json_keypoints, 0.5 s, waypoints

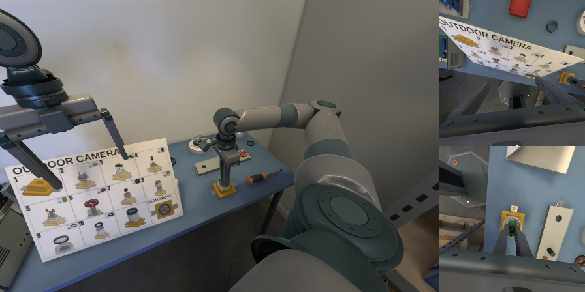R 395 -365 79, 0 0 -100, 94 -34 0, 18. L 522 -20 289, 0 0 -100, 0 -100 0, 128. Base. Camera 117 -63 550, 57 -56 -60, -70 -72 0
{"right": {"points": [395.8, -365.6, 199.4, 377.6, -358.9, 79.4, 413.4, -371.9, 79.3]}, "left": {"points": [522.1, -19.8, 409.1, 521.9, -93.6, 289.0, 521.8, 54.4, 289.3]}, "base": [0.0, 0.0, 0.000]}

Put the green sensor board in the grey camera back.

{"right": {"points": [396.1, -366.2, 186.1, 380.3, -360.3, 66.1, 411.5, -371.7, 66.0]}, "left": {"points": [522.0, -19.6, 409.2, 521.8, -93.4, 289.1, 521.7, 54.6, 289.3]}, "base": [0.2, -0.2, 0.000]}
